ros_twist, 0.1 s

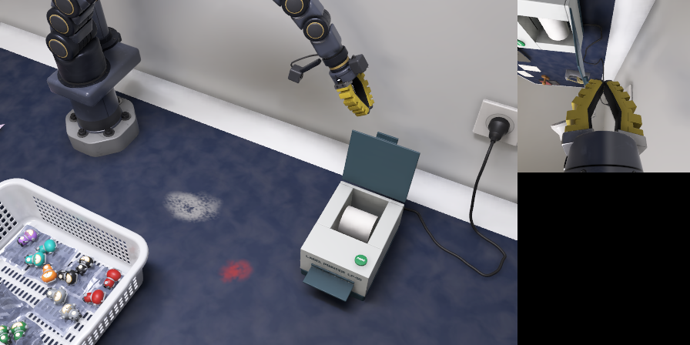R 587 114 233, 56 0 -83, 0 100 0, 0. Camera 827 -651 955, -34 56 -76, 87 49 -4

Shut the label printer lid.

twist: {linear: {x: 0.078, y: 0.006, z: -0.125}, angular: {x: 0.00, y: 0.00, z: 0.00}}
gripper: {position: 0.000}
